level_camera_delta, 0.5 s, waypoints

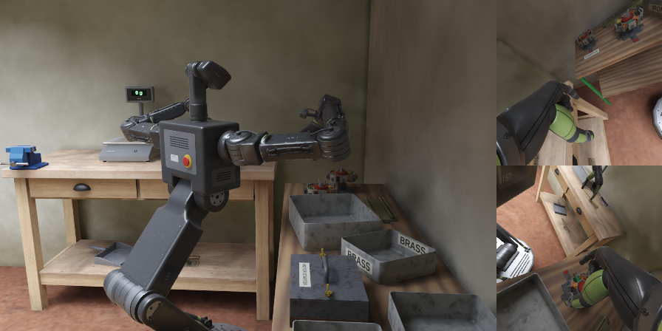R 218 317 1639, 0 100 0, -53 0 85, 51, tips 15 2 125, 15 92 125, 6 43 74, -10 40 66, -21 39 60. L -157 338 2028, 1 100 0, -98 1 -21, 51, tips 15 -2 124, 15 -92 126, 6 -43 75, -10 -40 66, -21 -39 59. Base. Camera 562, 0 21 98, 100 2 0

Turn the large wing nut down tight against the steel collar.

done
